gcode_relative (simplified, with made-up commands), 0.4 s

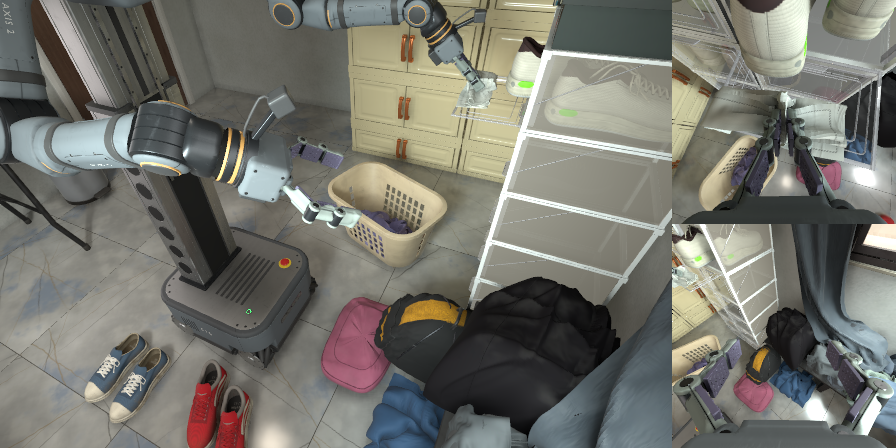R 616 -237 1019, 68 53 -50, 59 -81 -5, 106. L 673 377 909, 64 19 -75, 28 -96 0, 6. Camera 801 -596 1348, -36 62 -70, 89 45 -7

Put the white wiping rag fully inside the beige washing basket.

T2 G91 G1 X-10.6 Y9.8 Z25.4 A0.1 B0.2 C0.7 S5.8
